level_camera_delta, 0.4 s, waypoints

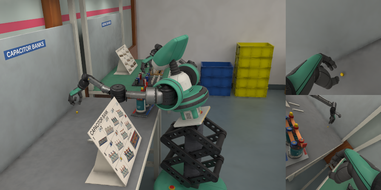R 18 570 2034, -1 100 -1, -97 -1 -26, 21, tips 15 29 124, 24 65 125, 7 64 125, -10 40 66, -22 39 59. L -503 702 1714, 1 100 1, 100 -1 0, 26, tips 15 -27 124, 24 -67 125, 6 -67 125, -10 -40 66, -21 -39 60. Base. Camera 784, -1 36 93, 100 3 0

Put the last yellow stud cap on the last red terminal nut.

R500500500500500500501t500500500i500500500r500500500l500500500 L492529496500501501499t500500500i500500500m500500500r500500500l500500500 B500500500
